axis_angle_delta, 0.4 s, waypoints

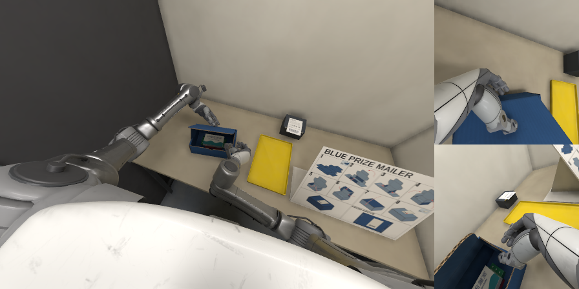R 516 46 907, 72 47 -51, 42 -88 -22, 23, tips 15 31 134, 25 70 135, 7 70 135, -12 71 131. L 640 183 884, -46 -75 -48, -68 -6 73, 69, tips 12 -8 134, 25 -93 135, 7 -94 135, -12 -95 131. Base. Head 16 57. Camera 122 22 1498, 53 16 -84, 28 -96 0

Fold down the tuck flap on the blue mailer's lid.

right position: -0.8 -2.8 2.5; rotation: -0.93 -0.20 0.29 22.1; gripper: 2.3; thumb: 0.0 0.0 0.0; index: 0.0 0.0 0.0; middle: 0.0 0.0 0.0; ring: 0.0 0.0 0.0
left position: 0.0 0.0 -0.1; rotation: 0.28 -0.96 -0.03 0.2; gripper: 6.8; thumb: 0.0 -0.2 0.0; index: 0.0 0.0 0.0; middle: 0.0 0.0 0.0; ring: 0.0 0.0 0.0
base: 0.0 0.0 0.0
